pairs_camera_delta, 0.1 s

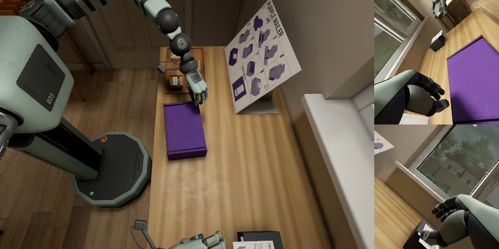R 53 275 449, 56 12 82, 80 -34 -49, 37, tips 12 15 105, 17 64 105, 4 65 105, -10 64 102. L 31 -89 690, 4 56 83, -57 -67 48, 9, tips 13 -28 105, 18 -49 106, 3 -49 106, -11 -50 102. Base. Camera 1476, 0 -48 -88

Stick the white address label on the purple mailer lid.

R: position x=+18 y=+41 z=-24 rotation rx=+0.4 ry=+2.5 rz=+0.9 grip=-3 thumb thumb_x=+0 thumb_y=+1 thumb_z=+0 index index_x=+0 index_y=-2 index_z=-1 middle middle_x=+0 middle_y=-1 middle_z=+0 ring ring_x=+0 ring_y=-1 ring_z=+0 | L: position x=-20 y=-20 z=+11 rotation rx=-1.1 ry=-1.1 rz=-5.6 grip=-9 thumb thumb_x=-1 thumb_y=-5 thumb_z=+0 index index_x=+0 index_y=+7 index_z=+0 middle middle_x=+0 middle_y=+6 middle_z=+0 ring ring_x=+0 ring_y=+5 ring_z=+0 | base forward=+0 left=+0 turn_left=+0.0
